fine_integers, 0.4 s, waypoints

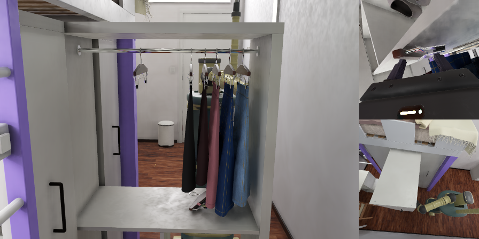R 559 0 762, 67 -48 -56, 64 76 12, 71. Camera 1953 -124 1381, -98 -3 -20, -3 100 1
55946,-26,76238,8143,20246,-2699,7073

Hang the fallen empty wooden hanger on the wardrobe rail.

55994,-8,76224,8137,20170,-2648,3073
